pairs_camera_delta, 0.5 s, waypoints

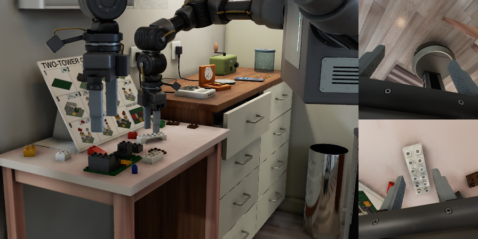R -90 25 1556, -1 97 24, 54 21 -82, 48. L -135 -5 868, -1 97 24, 7 -24 97, 110. Base. Camera 441, 1 -97 -24

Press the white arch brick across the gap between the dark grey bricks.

R: position x=+0 y=+12 z=+3 rotation rx=-0.1 ry=+0.1 rz=+0.1 | L: position x=+0 y=+0 z=+0 | base forward=+0 left=+0 turn_left=+0.0
